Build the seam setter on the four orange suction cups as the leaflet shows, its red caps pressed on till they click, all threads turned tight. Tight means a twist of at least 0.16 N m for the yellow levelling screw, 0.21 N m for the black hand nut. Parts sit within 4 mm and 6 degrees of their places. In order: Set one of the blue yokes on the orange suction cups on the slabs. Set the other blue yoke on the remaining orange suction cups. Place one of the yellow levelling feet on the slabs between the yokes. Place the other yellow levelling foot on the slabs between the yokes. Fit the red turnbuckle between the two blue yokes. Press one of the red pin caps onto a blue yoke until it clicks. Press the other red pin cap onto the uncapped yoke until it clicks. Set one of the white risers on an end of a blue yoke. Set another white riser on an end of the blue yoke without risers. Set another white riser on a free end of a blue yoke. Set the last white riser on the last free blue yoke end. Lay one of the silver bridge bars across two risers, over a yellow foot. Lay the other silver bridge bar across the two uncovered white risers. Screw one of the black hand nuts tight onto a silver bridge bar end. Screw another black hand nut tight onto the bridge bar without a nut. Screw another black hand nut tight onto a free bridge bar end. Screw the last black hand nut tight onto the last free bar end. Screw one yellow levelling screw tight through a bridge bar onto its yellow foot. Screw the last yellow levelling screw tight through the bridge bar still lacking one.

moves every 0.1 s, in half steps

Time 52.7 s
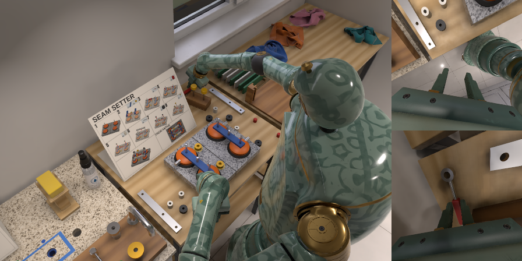C550 R498779551469594517566534433019e570700504 L515750362499600501599501511040e503697290

R508486497
R513470493
R517456490
R519446490
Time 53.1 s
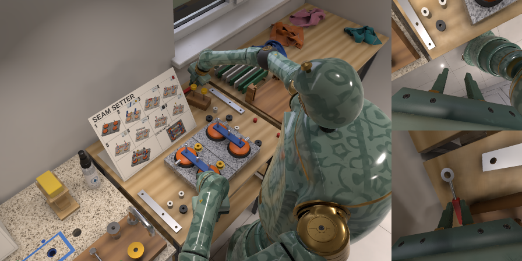C550 R500773549469594518566534433018e576696507 L515750362499600501599501511040e503697290

R517434492
R515426493
R514420495
R514418497
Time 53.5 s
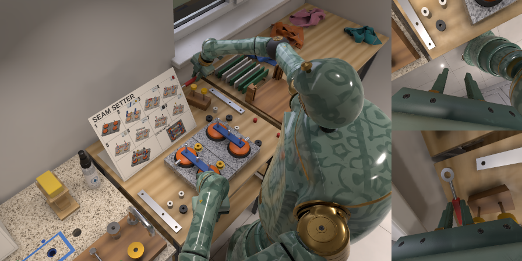C550 R504757548469594518566534433018e584687511 L515750362499600501599501511040e503697290

R510432497
R506454497
R504476500
hold
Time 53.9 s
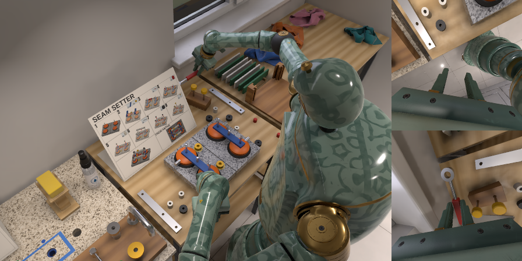C550 R505749548469594517566534433018e588682512 L515750362499600501599501511040e503697290

hold
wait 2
R510486495498488500500
R517476486498474498500
R524468476498458498500
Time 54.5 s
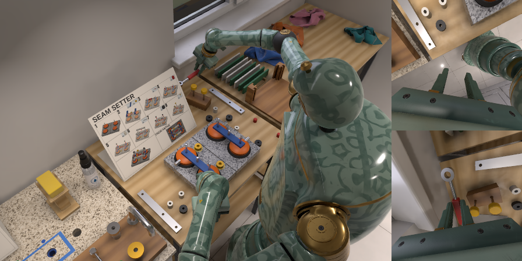C550 R507747547469594514572533439018e590680512 L514750362499600501599501511040e503697290

R525468466498448496500
R522470458498444496500
R517474450498440496500
R515478446498440496500
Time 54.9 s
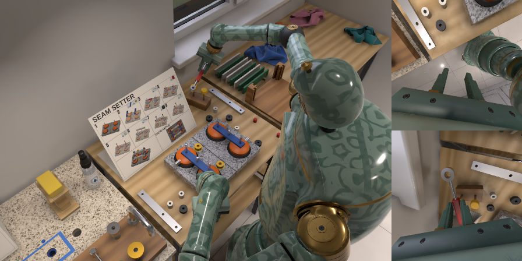C550 R511741538468595499591530473018e595675513 L515750362499600501599501511040e503697290

R513482443500442496500
R511484441500440496500
R508486437500440496500
R506486433500440496500
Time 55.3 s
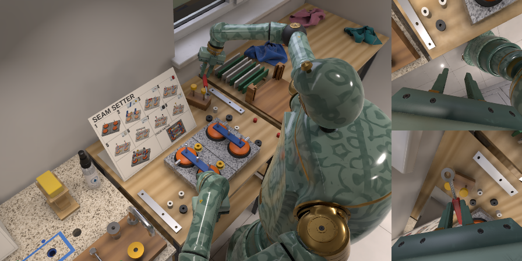C550 R513737525475596487595527516018e596674513 L515750362499600501599501511040e503697290

R504488431500440496500
R503490429500440498500
R503492429502440498500
R503492427502440496500
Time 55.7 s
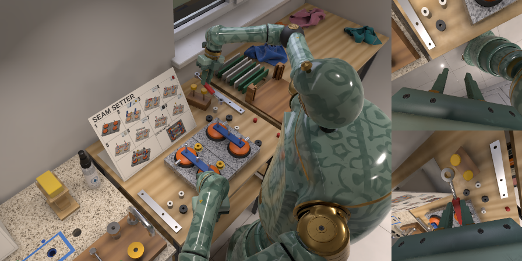C550 R514735511485597479579525556018e594675513 L515750362499600501599501511040e503697290

R503494425502440496500
R505496423502440498500
R505496423502442498500
R505496421502442498500e463518495
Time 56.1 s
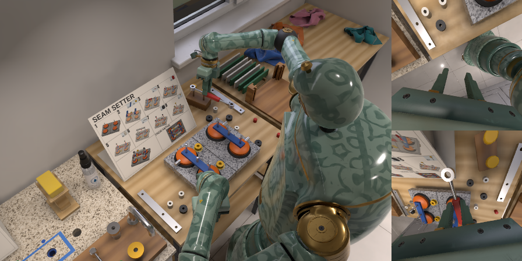C550 R515735494497597477547522586018e589680512 L515750362499600501599501511040e503697290

R505498419504440498500e463514495
R507500419504440500500e457520492
R507502421502440500500
R507502419502440500500
